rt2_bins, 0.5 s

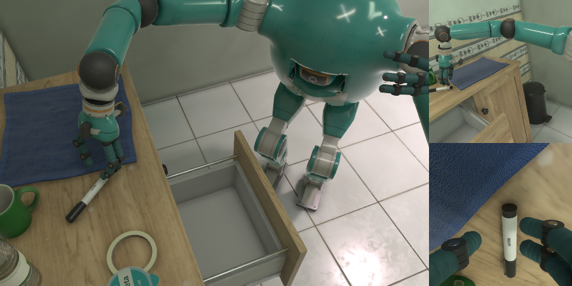R 707 -352 849, 32 -7 -94, 4 100 -6, 34, tips 0 -26 145, 12 25 147, -12 25 147. L 362 154 1044, 7 -99 -9, -96 -4 -27, 126, tips 0 75 145, 12 -74 147, -12 -74 147. Camera 1016 92 1524, -56 -27 -78, -43 90 -1

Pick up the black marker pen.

0 137 133 116 136 165 128 186 128 128 128 128 128 128 128 128 128 128 128 128 128 128 128 0 128 128 128 128 128 128 128 128 128
